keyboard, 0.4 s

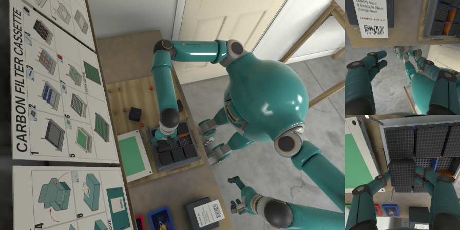R 62 914 272, -3 100 -9, 95 6 29, 49, tips 0 -33 145, 12 33 146, -12 33 147. L 332 818 55, -13 94 30, -28 -33 90, 67, tips 0 43 145, 12 -42 147, -12 -42 147. Base. Camera 1004, 10 91 41, 99 -11 0

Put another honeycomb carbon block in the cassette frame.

R> a1 f6 s1 i1 x15 L> x1
